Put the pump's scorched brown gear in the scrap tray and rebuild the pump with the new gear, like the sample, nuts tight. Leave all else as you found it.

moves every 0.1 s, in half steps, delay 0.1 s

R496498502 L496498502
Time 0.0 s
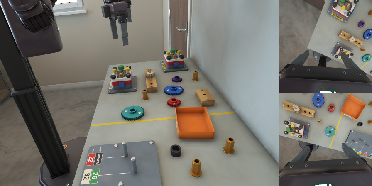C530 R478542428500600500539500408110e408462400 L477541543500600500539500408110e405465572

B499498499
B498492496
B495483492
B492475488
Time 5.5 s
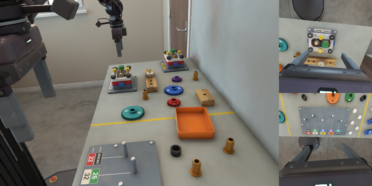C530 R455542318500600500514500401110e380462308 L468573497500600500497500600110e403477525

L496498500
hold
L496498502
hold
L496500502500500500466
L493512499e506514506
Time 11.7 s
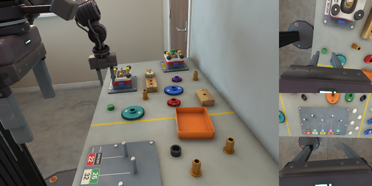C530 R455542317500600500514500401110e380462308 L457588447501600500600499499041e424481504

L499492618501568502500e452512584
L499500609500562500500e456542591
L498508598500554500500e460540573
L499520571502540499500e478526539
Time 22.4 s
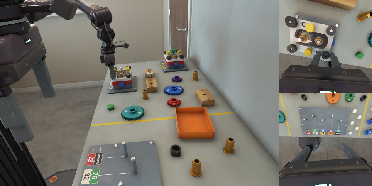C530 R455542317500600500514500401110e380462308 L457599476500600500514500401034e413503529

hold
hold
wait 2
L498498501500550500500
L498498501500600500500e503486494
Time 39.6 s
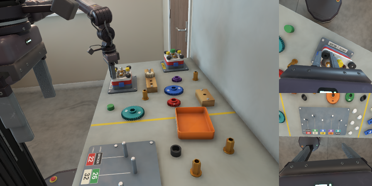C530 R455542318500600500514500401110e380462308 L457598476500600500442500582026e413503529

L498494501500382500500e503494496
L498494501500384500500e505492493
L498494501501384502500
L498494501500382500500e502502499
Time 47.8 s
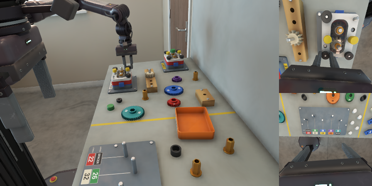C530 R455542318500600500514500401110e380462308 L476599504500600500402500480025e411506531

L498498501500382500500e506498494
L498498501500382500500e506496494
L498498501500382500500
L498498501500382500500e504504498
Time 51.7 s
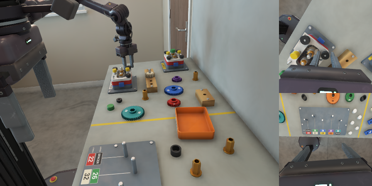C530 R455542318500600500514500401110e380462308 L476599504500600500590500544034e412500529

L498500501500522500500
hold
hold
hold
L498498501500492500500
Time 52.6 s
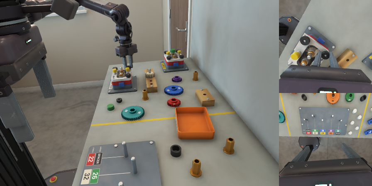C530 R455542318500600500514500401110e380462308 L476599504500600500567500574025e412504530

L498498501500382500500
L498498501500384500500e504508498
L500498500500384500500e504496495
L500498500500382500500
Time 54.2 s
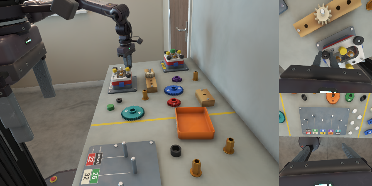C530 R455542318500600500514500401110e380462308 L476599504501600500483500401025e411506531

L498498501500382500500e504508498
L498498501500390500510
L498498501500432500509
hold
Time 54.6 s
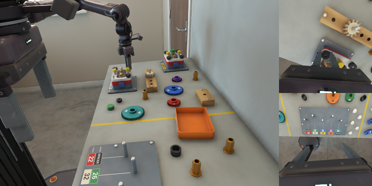C530 R455542318500600500514500401110e380462308 L476599504500600500551500414025e411508532

L498498501500496500500
hold
hold
hold
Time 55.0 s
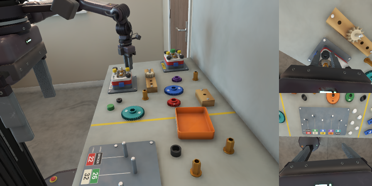C530 R455542318500600500514500401110e380462308 L476599504500600500555500417034e411508532

hold
L498500501500550500500
L498500501500600500500e503486496
L497498499499616498500
L496498500500618500500e505482493
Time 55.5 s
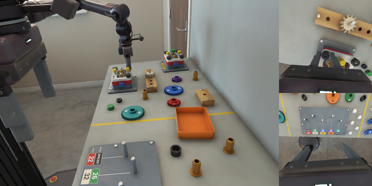C530 R455542318500600500514500401110e380462308 L476599504501600500499500400034e411506531

L498498501500618500500
L498498501500618500500
L497500499500618500500e508480489
L497498499500618500500
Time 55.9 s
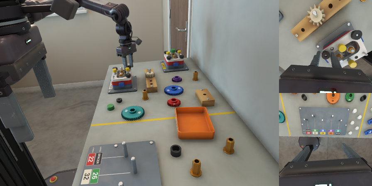C530 R455542318500600500514500401110e380462308 L476599504500600499414500448034e412502530

L498498501500616500500
L498500501499618498500e504496495
L498498501499618498500
L496498500500618500500e504502498
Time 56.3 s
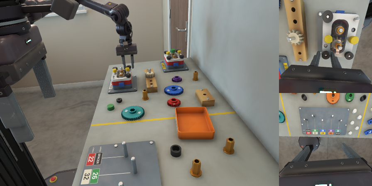C530 R455542318500600500514500401110e380462308 L476599504500600499403500524034e412499529

L497498499502618499500
L496500502500616500500e504504498
L498498501499618498500
L498500501499616498500e502502499
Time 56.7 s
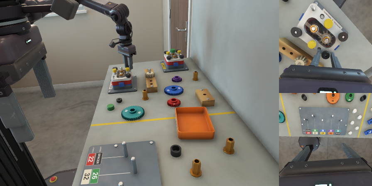C530 R455542318500600500514500401110e380462308 L476599504500600499458500591034e412500529

L498498501500618500500
L496500502500618500500e504504498
L498498501499616498500
L496500502500616500500e504504498
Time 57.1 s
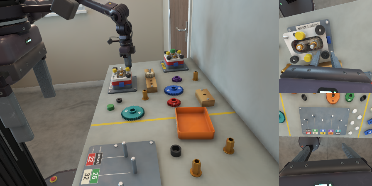C530 R455542318500600500514500401110e380462308 L476599504499600500545501589034e412499529

L499498498500618500500
L497500499500610500483e504504498
L498498501499568498500
L496500502500524500500
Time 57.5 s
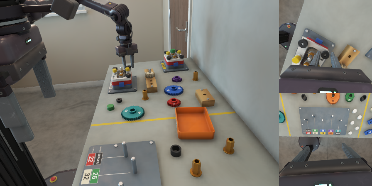C530 R455542317500600500514500401110e380462308 L476599504500600500593500536034e412500529

hold
hold
hold
L498498501500490500500
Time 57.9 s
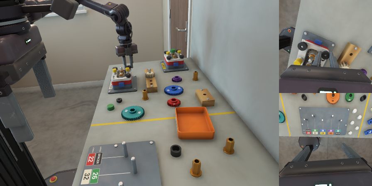C530 R455542318500600500514500401110e380462308 L476599504499600500594501534025e412500529

L498498501500448500500
L498498501500406500500
L498498501500388500500
L498498501500382500500
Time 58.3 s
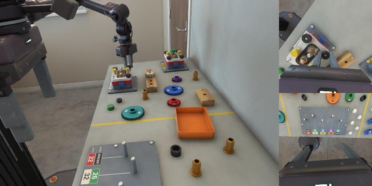C530 R455542318500600500514500401110e380462308 L476599504499600500558501581025e412503530

L498498501500382500500
L498498501500382500500e501514502
L498498501500384500500e506498494
L498498501500382500500
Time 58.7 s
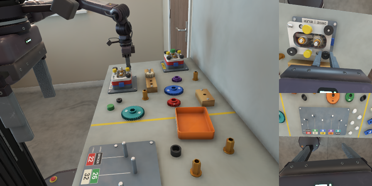C530 R455542318500600500514500401110e380462308 L476599504500600499473501596025e411506531

L498498501500382500500e506498494
L498498501500382500500
L498498501500382500500e504504498
L499498503500384500500e506494494
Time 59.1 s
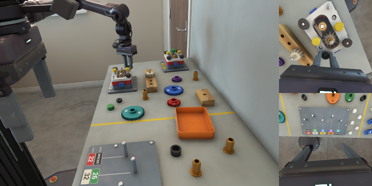C530 R455542318500600500514500401110e380462308 L476599504500600500404501528025e411506532

L499498503498382501500
L499498503498382501500e506498494
L499498503500382500500
L498498501500382500500e506500494
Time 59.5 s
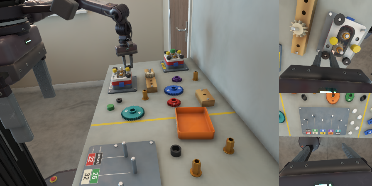C530 R455542317500600500514500401110e380462308 L476599504501600500412500452025e411506531

L498498501498382501500e504494495
L498498501498384501500
L498498501498384501500e506496494
L498498501498382501500
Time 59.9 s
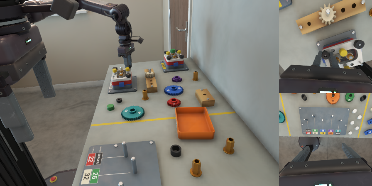C530 R455542318500600500514500401110e380462308 L476599504501600500483500401025e411506531

L498498501498382501500
L498498501498390501510e501514502
L498498501498432501509
hold
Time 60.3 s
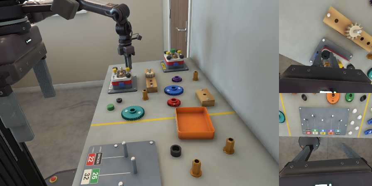C530 R455542318500600500514500401110e380462308 L476599504500600500555500416026e411508532

hold
L498498501500500500500
hold
hold
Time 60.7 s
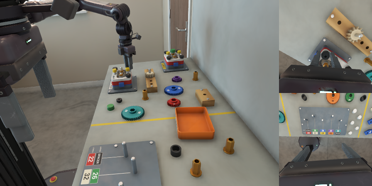C530 R455542318500600500514500401110e380462308 L476598504500600500555500416034e411508531

hold
L496498500500550500500
L497498499499600498500e503488496
L498500501499616498500
L496500502500616500500e505482493
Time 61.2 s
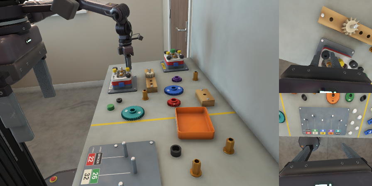C530 R455542318500600500514500401110e380462308 L476598504501600500510500400034e411506531

L497498499500618500500
L497498499500618500500
L497500499500618500500e508480489
L498498501502618499500
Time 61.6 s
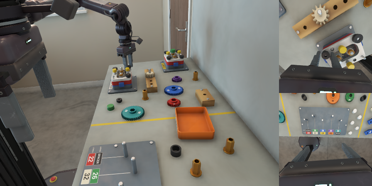C530 R455542318500600500514500401110e380462308 L476599504500600499421500439034e411502530

L498498501502618499500
L497498499500616500500e504496495
L496498500500616500500
L496500502499618498500e502502499
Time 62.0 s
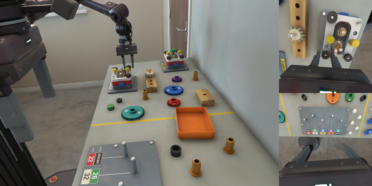C530 R455542317500600500514500401110e380462308 L476598504500600500401500513034e412499529

L498500501499618498500e504506498
L496500502500616500500e504504498
L498498501500616500500
L498498501500618500500e504502498
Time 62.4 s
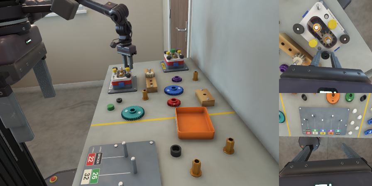C530 R455542318500600500514500401110e380462308 L476598504500600499448500586034e412499529

L497498499499618498500
L496500500500618500500e502502499
L498498501502618499500
L498498501500616500500e504504498
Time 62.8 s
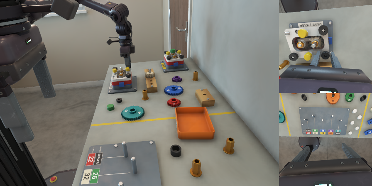C530 R455542318500600500514500401110e380462308 L476598504499600500535500594034e412499529

L498498501500616500500
L496500502500618500500e504504498
L497498499499618498500
L498500501500610500483
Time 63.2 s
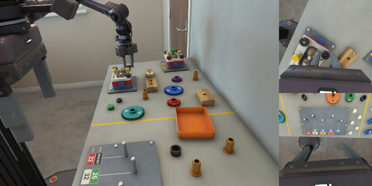C530 R455542318500600500514500401110e380462308 L476598504500600500598500520034e412499529

L498498501500568500500
hold
L498498501500504500500
hold
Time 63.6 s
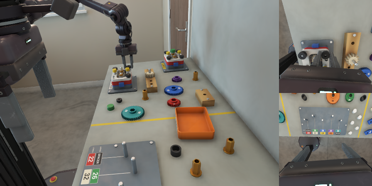C530 R455542318500600500514500401110e380462308 L476598504500600500599500490025e412498528

hold
L498500501500490500500
L498500501500448500490
L498498501500406500500
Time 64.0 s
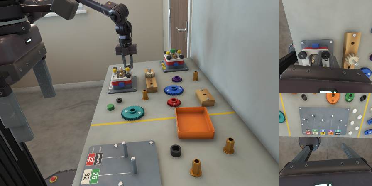C530 R455542317500600500514500401110e380462308 L476598504500600500600500507025e412499529

L498498501500388500500
L498498501500382500500e500518504
L498498501500382500500
L497498499500382500500
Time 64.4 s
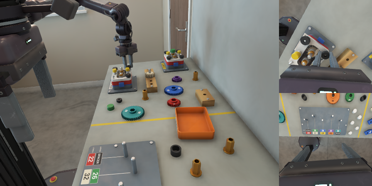C530 R455542318500600500514500401110e380462308 L476598504500600500567500574025e412503530

L498498501500382500500e501514502
L498498501500384500500
L498498501500382500500e504504498
L498498501500382500500
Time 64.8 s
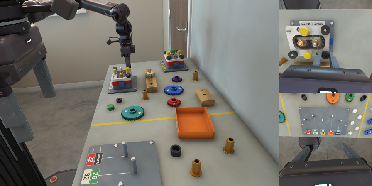C530 R455542318500600500514500401110e380462308 L476598504500600500484500599025e411506531

L498498501500384500500e504494495
L498498501500382500500
L498498501500382500500e504504498
L498498501500382500500e504494495
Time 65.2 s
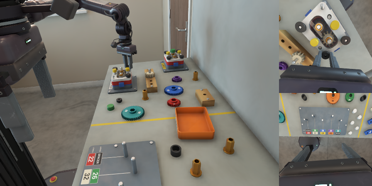C530 R455542317500600500514500401110e380462308 L476598504500600500413500549025e411506531

L498498501500382500500
L498498501500382500500e502502499
L498498501498382501500e504496495
L498498501498382501500
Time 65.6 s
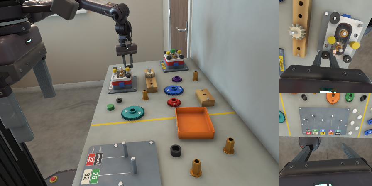C530 R455542318500600500514500401110e380462308 L476598504500600500408500462025e411505531

L498498501498384501500e504502498
L498498501498384501500
L498498501498382501500e506496494
L498498501498382501500e504494495
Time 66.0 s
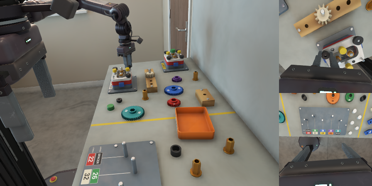C530 R455542317500600500514500401110e380462308 L476598504501600500472500404025e411506531

L498498501498382501500
L498498501500390500500
L498498501500432500500
hold
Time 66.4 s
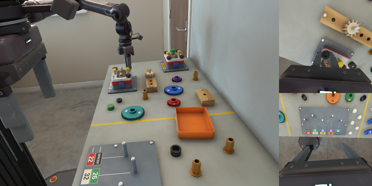C530 R455542318500600500514500401110e380462308 L476598504500600500554500416025e411508532

hold
L498498501500500500500
L498498501500500500510
L498498501500500500509
hold
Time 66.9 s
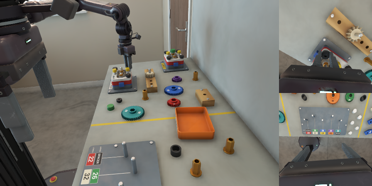C530 R455542318500600500514500401110e380462308 L476598504500600500555500416025e411508532

hold
L496500500500508500500
L496500500500550500500e503488496
L496500500500594500500
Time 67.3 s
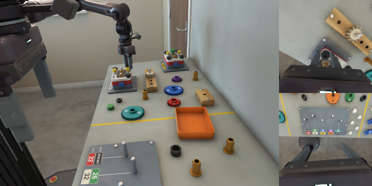C530 R455542318500600500514500401110e380462308 L476598504500600500548500412034e411507532

L497498499499614498500
L497498499500616500500e505482493
L498500501500616500500
L500498500500618500500e508480489
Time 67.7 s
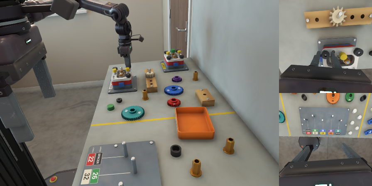C530 R455542318500600500514500401110e380462308 L476598504500600500466500406034e411503531

L497498499500618500500
L498498501501618497500
L498498501499618498500
L496500502500616500500
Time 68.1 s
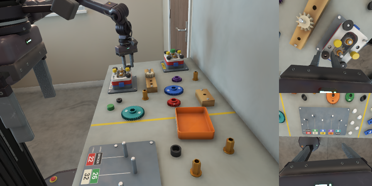C530 R455542318500600500514500401110e380462308 L476598504500600499405500469034e411500530

L498498501502618499500e506498494
L497498499500618500500
L496500500500616500500e504502498
L498500501499616498500
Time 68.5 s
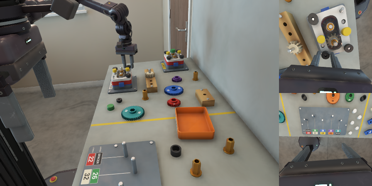C530 R455542318500600500514500401110e380462308 L476598504500600499416500555034e412499529

L496500502500618500500e504504498
L498498501500618500500
L498498501500618500500e504504498
L498498501499618498500
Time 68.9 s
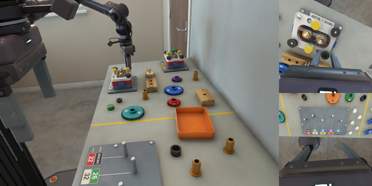C530 R455542318500600500514500401110e380462308 L476598504499600500491500600034e412499529

L496500502499616498500e502504499
L497498499499616498500e504504498
L497498499500618500500
L498498501502618499500e506498494
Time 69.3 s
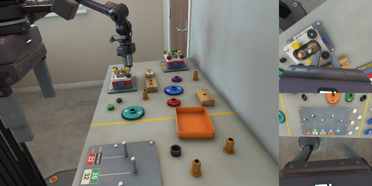C530 R455542318500600500514500401110e380462308 L476598504500600500579501561034e412499529

L498500501502618499500
L498500501500610500483
L498498501498568501500
L496498500500522500500
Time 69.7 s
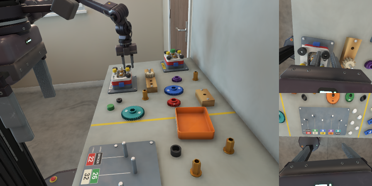C530 R455542318500600500514500401110e380462308 L476598504500600500600500494034e412497528

L497498499
hold
hold
L497498499500492500500
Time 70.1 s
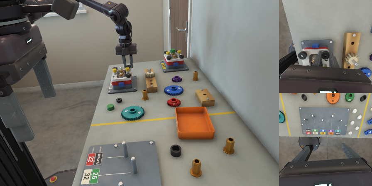C530 R455542318500600500514500401110e380462308 L476598504500600500600500490025e412497528

L497498499500450500500
L497498499500406500500
L497498499500386500500
L497496499498382501500
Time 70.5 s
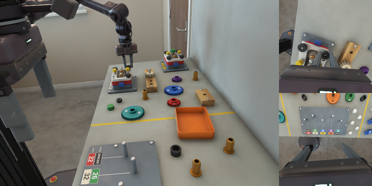C530 R455542318500600500514500401110e380462308 L476598504500600500582500557025e412501529

L497496499498382501500
L497496499500382500500
L497496499500384500500e501512502
L498496501500382500500
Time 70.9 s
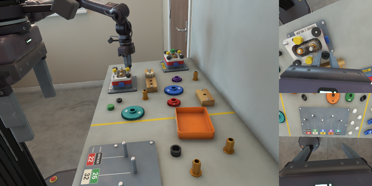C530 R455542318500600500514500401110e380462308 L476598504500600500506500600025e411505531

L498496501500382500500e502502499
L498494501499382498500
L498494501500384500500e504494495
L498494501500382500500e504492495
